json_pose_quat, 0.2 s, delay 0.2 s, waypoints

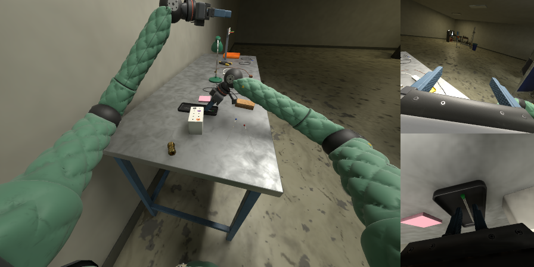R 829 22 26, 9 56 -82, -99 15 0, 24. L 908 -18 428, 40 -91 -7, -91 -40 -4, 110. Camera 149 7 411, 76 6 -65, 8 -100 0
{"right": {"position": [0.829, 0.022, 0.026], "rotation": [0.226, -0.622, 0.725, 0.191], "gripper": 0.024}, "left": {"position": [0.908, -0.018, 0.428], "rotation": [0.361, 0.606, -0.410, 0.578], "gripper": 0.110}}

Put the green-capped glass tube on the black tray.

{"right": {"position": [0.830, 0.012, 0.106], "gripper": 0.104}, "left": {"position": [0.907, -0.018, 0.428]}}
